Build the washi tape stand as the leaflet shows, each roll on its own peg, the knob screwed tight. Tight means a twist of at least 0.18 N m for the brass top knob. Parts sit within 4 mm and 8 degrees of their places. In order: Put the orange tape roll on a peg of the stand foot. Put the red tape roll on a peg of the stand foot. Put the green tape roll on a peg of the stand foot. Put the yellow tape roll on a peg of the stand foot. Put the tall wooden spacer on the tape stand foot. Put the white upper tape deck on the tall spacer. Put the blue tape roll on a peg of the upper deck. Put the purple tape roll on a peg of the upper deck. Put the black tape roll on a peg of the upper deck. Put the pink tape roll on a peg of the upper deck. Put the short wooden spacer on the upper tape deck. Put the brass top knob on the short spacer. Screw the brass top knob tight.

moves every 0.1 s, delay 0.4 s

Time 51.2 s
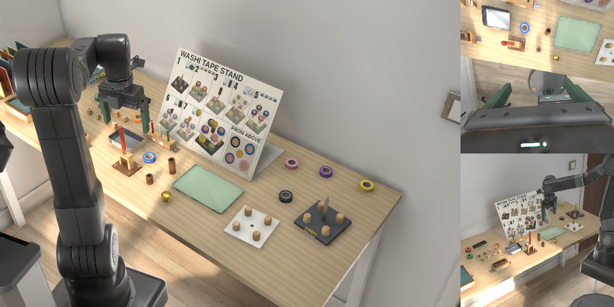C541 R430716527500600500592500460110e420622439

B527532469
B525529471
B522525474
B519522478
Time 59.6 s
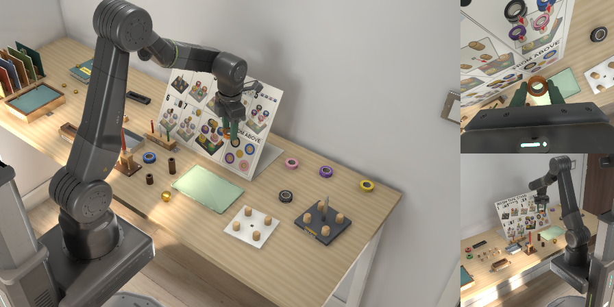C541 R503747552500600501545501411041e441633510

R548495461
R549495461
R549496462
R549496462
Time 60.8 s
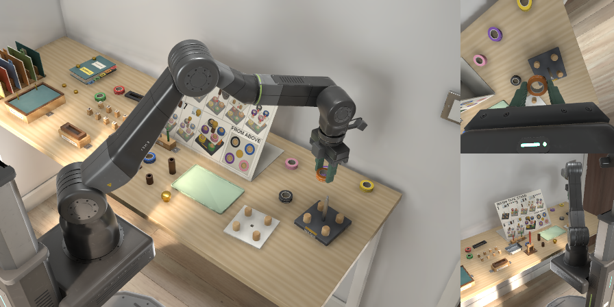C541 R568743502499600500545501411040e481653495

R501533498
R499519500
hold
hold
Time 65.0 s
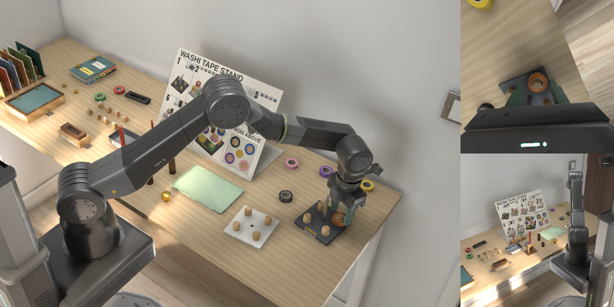C541 R579771494500600500545500411052e496672493

R460469526500490500500
R451483532500486500500
R447494535500485500500
R446501536500486500500
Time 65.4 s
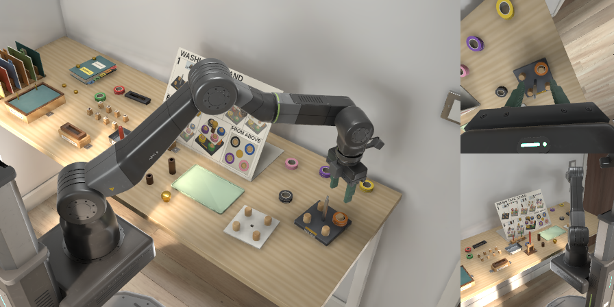C541 R575750497500600500547500411052e489662493

R445504536500487500500
R445504536500487501500
R446504536500487501500
R446504536500487500500
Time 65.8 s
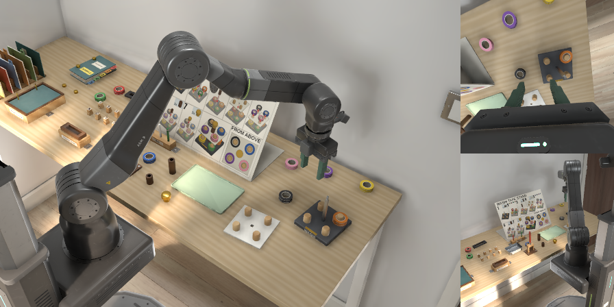C541 R555744511501600500563500422052e473647497

R446504535500487500500
R445503535500487500500
R446504536500487501500
R446504536500487501500
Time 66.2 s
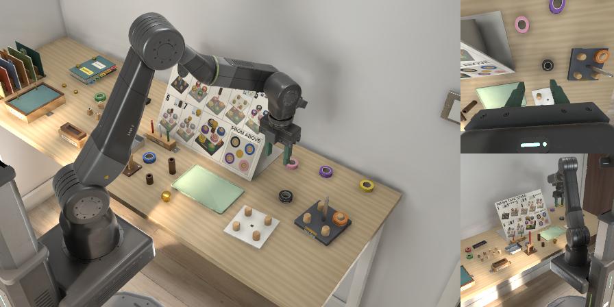C541 R532746527500600500577500436052e458639503

R446504535501488500500
R446503536501489500500
R447503536500490501500
R447504536500490501500
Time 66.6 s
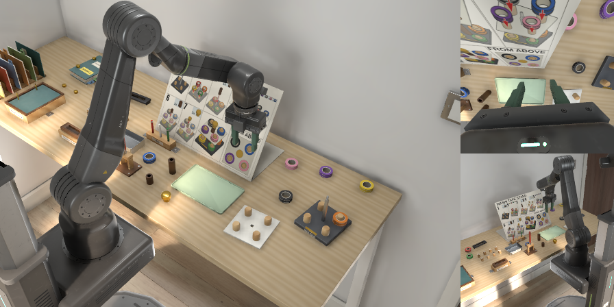C541 R509748543500600499588499452052e445634507

R447504537501490500500
R448504538501490500500
R448504538500490501500
R449505539500489501500
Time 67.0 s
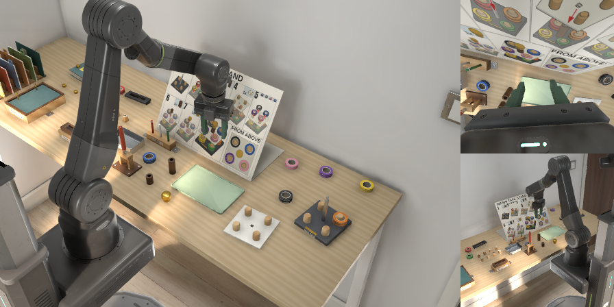C541 R486750559500600499595499467052e434632511

R450504539500489501500
R450504540501488500503
R451504541501488500500
R451504542501487501500
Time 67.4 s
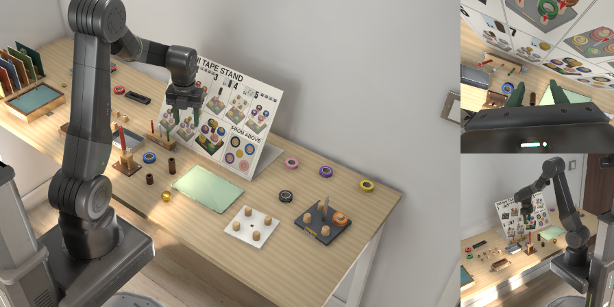C541 R464752575501600499598499482052e425632518

R453504543500486501500
R454504544500485501500
R455504546501485501500
R457504547501483500500
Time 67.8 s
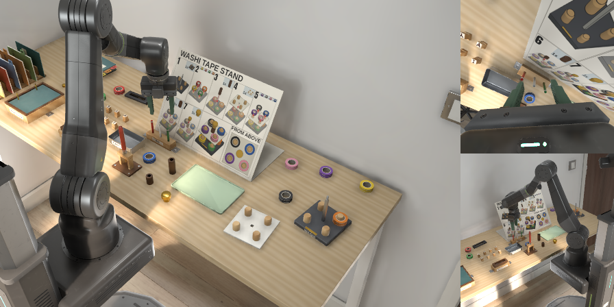C541 R442754593501600500600499500055e416635526

R460504548500481500500
R463504551500481501500
R467504553501482501500
R470504555501483500500
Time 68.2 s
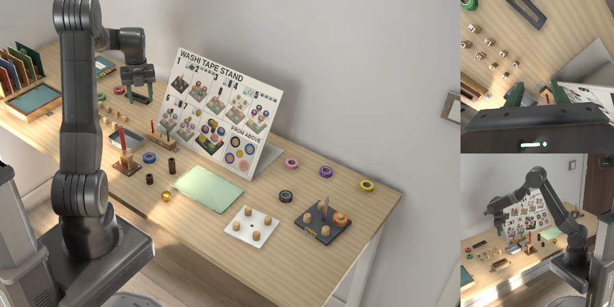C541 R422756613500600500597500523055e407642538

R471503556501485500500
R473507554501487500500
R476514549501488501500
R482522538501491501500
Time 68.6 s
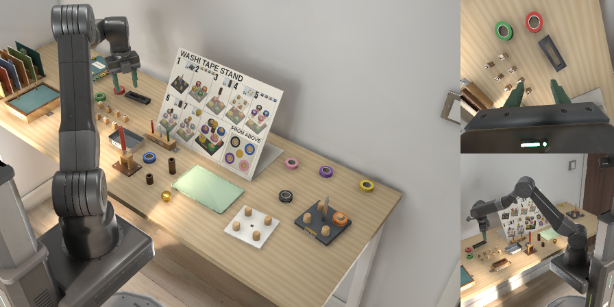C541 R407758636500600499587500549055e399654552

R491529520501496500500
R497527506501499500500
R500514500
hold
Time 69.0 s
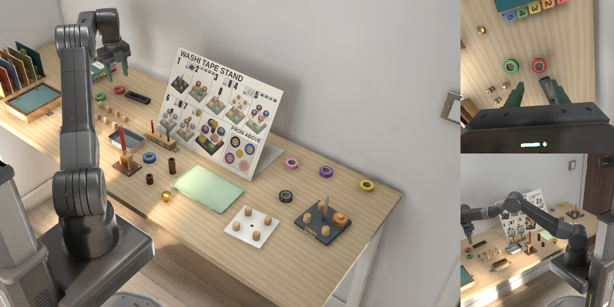C541 R396763658500600499576500565055e393676568

R501499498500500500500
hold
hold
hold
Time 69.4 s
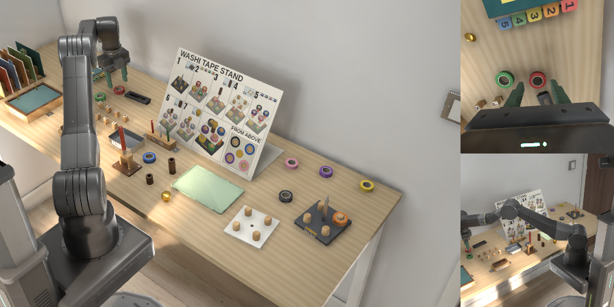C541 R394772662500600500575500567055e391687573

hold
R501499498
hold
R501499498
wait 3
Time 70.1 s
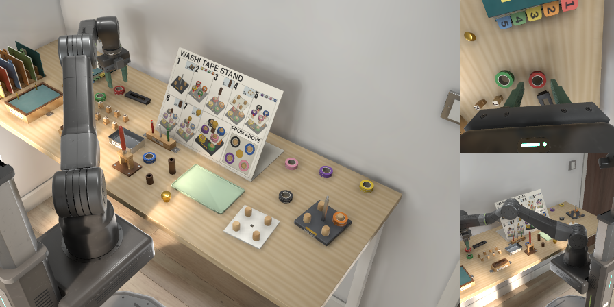C541 R394772662500600500575500567055e391687573

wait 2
R500507499
R500515499
R500519499
R500517499
R500510498
R500503499
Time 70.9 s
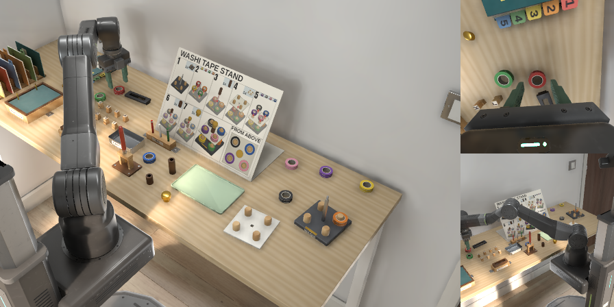C541 R395773662500600500575500567055e392687573

hold
R501499499500500500481
hold
hold
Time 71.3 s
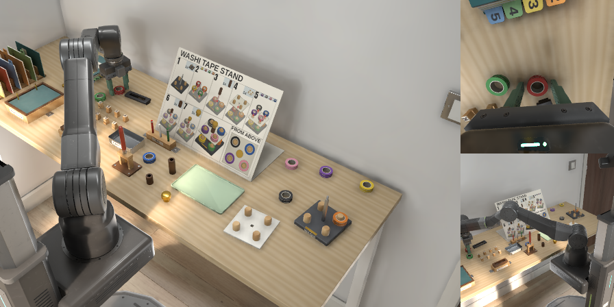C541 R395781662500600499575500567055e391690574

hold
hold
hold
hold
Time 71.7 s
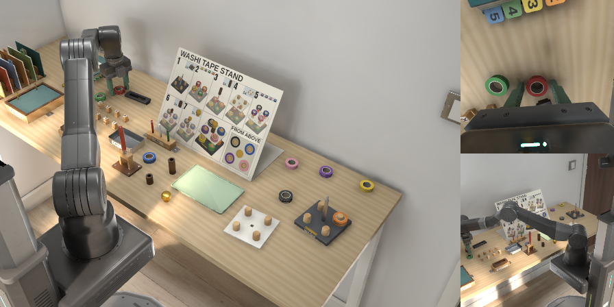C541 R395781662500600500575500567055e391691575

hold
R500483498
R500466498501500500500
R501453497
R503450494
R510450486500501500500
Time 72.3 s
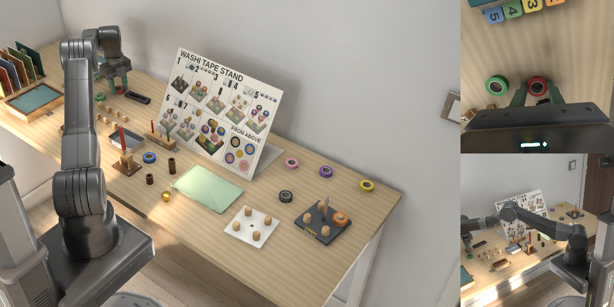C541 R395781662500600500575500567041e391691575

R517455476500502500500
R526466464500504500500
R532479455499507500500
R536491450499508500500
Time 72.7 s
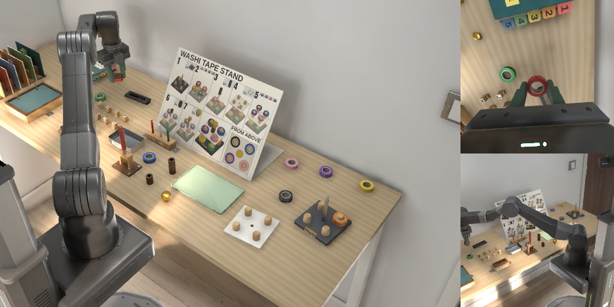C541 R395763661500600501575499567041e392681570

R537499449500507500500
R537502448500506500500
R537502448499506500500
R537502449499507500500
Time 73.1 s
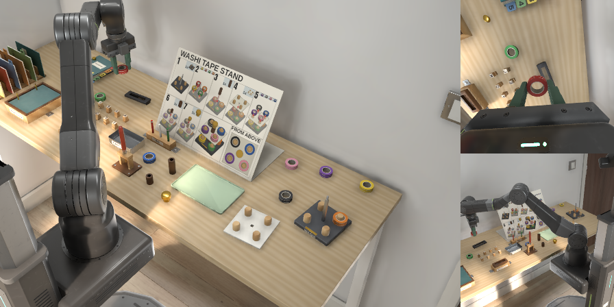C541 R405749647500600501579500562041e398662558

R537502449500507500500
R538502449500506500500
R539502450500506500500
R539502451499507499500
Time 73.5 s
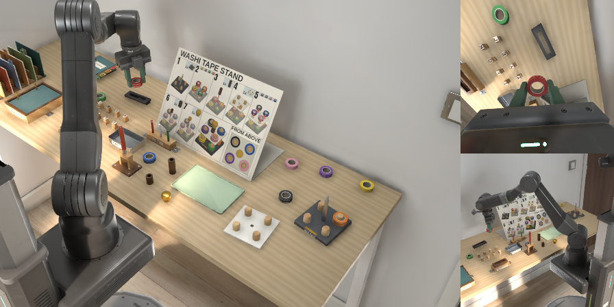C541 R421750625500600501584500554041e406647544

R540502451499507499500
R542502452500507500500
R543502453500507500500
R544502455499506499500
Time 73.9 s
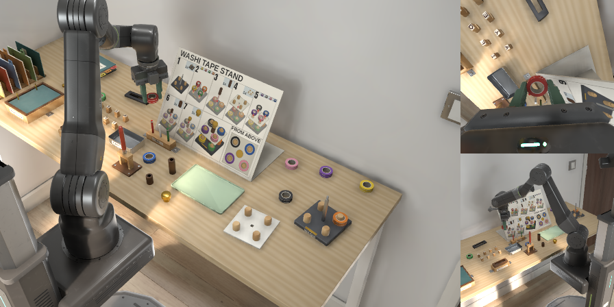C541 R437751603499600501589500545041e413638532

R545502456499506499500
R546503457500507500500
R547503459500507500500
R548502460500507499500
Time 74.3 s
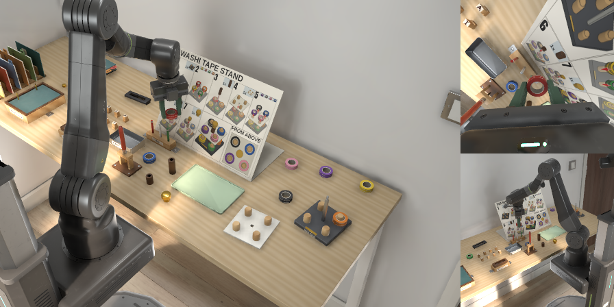C541 R455752583499600501594500535041e420633522

R548502461499507499500
R550502462499506499500
R551503463500506500500
R552503465500507500500
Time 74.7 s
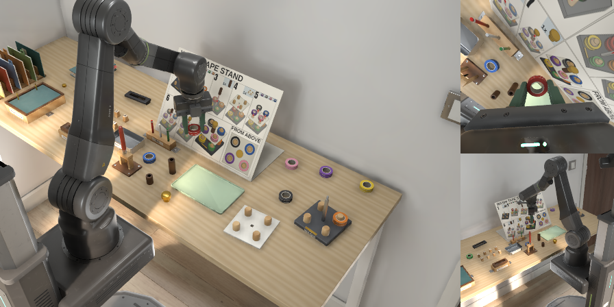C541 R475754564499600501597501526041e429632515

R553502466499507499500
R553502468499506499500
R553503468500506499500
R554503469500507499500
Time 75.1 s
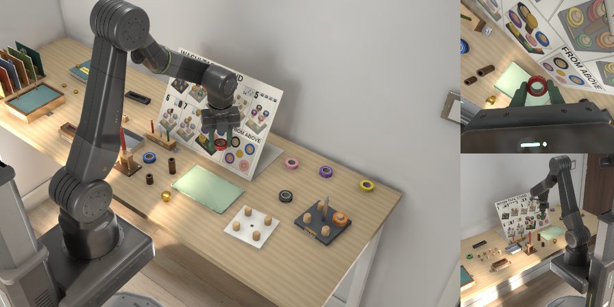C541 R496755548499600501599501516041e440633510

R554502469500507499500
R554502469500507500500
R553502469500506500500
R553502469499506499500
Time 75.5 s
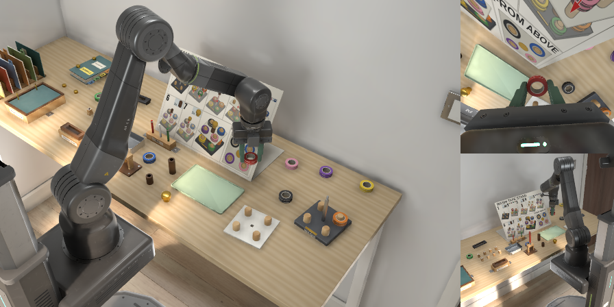C541 R519756533499600500600500506041e453638507

R553502470499507499500
R551505471500507499500
R546510473500506499500
R529519483
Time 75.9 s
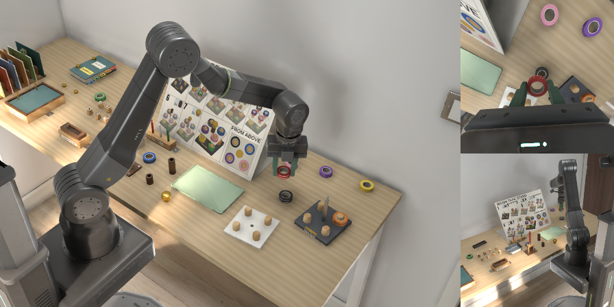C541 R543758520499600501600501496041e469646503

R511525494
R501517499
R499505500
R498500500
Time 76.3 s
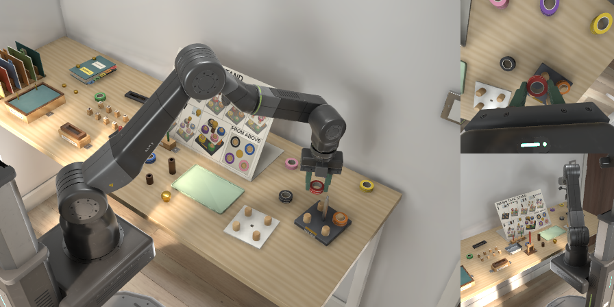C541 R565760507499600500599501487041e484658499

hold
hold
hold
hold
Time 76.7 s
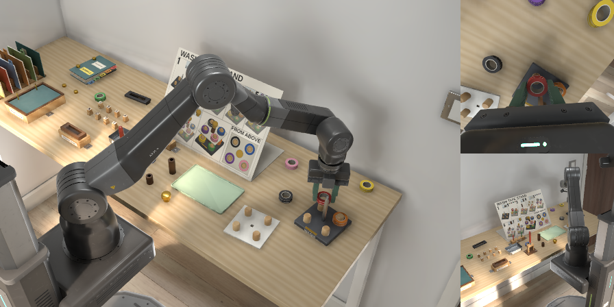C541 R568768505500600500599500486041e488662499

R497499501
hold
hold
hold
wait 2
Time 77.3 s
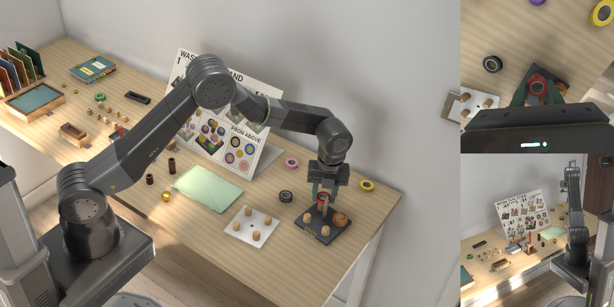C541 R568768505500600500599500486041e488662499

hold
R499505500
R499511499
R499514499
R499514500
R499514500
R499513500
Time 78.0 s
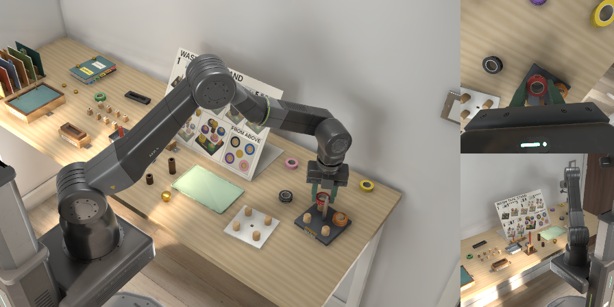C541 R568770506500600500599500486041e488663499

R499508500
hold
hold
R499499500
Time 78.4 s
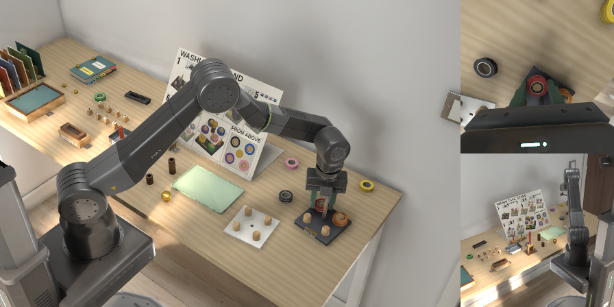C541 R568776505500600500599500486041e490666500

hold
hold
hold
R499499500500500500511
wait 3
R499493500
R498479500
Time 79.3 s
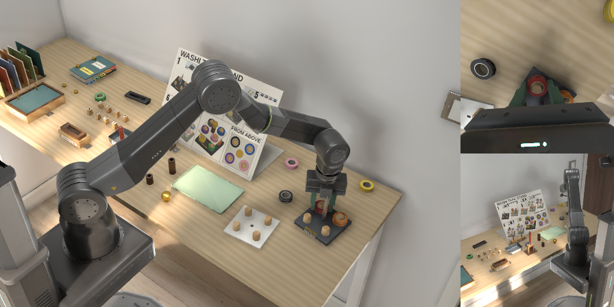C541 R568777505500600500599500486041e491667500

R496465501
R489456505
R480456512500501500500
R465465520
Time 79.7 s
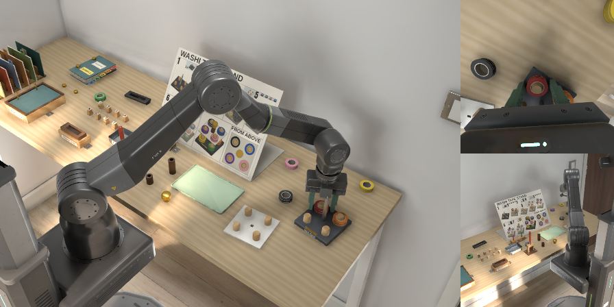C541 R568777506500600500599500486052e491667500

R454477527
R448489531
R446496532500501500500
R445499532
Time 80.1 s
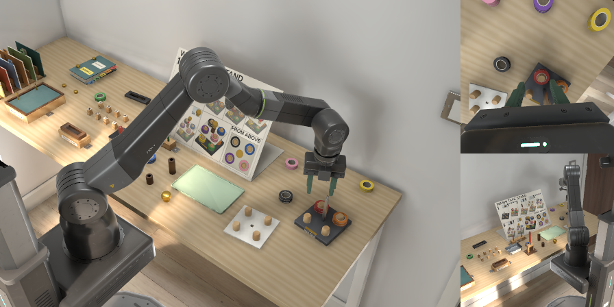C541 R564760508500600500599500485052e483657499

R445499532
R445499532
R445499532501501501500
R445499532
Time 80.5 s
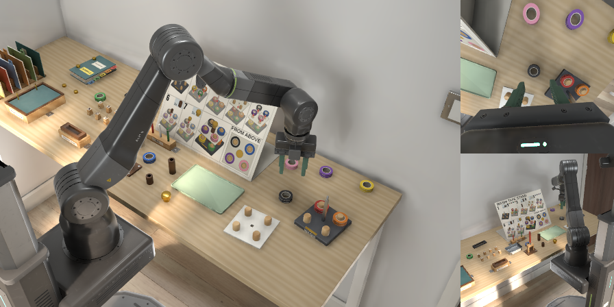C541 R543754521500600500599500485052e467645503

R446499532
R446499533500501500500
R447499534
R447500534
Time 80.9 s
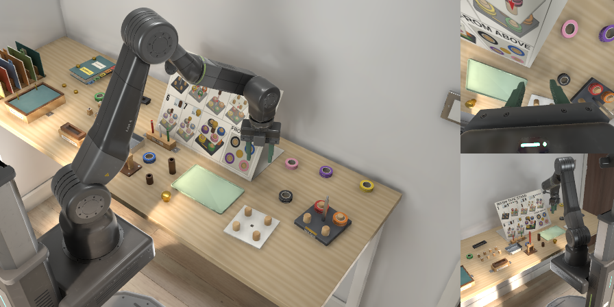C541 R520754535500600500599500484052e453637508

R448499535
R448499535500501501500
R448499536500501501503
R449499537
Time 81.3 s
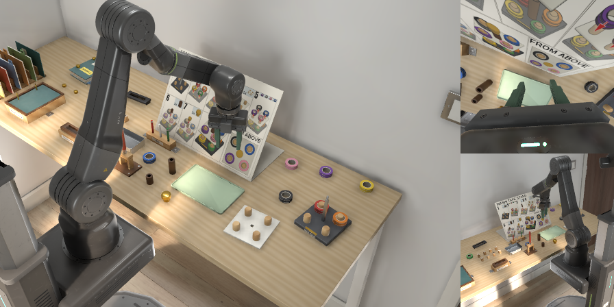C541 R497754550501600500598499482052e439633511

R450499537
R450499538501501501500
R451499539
R451500540
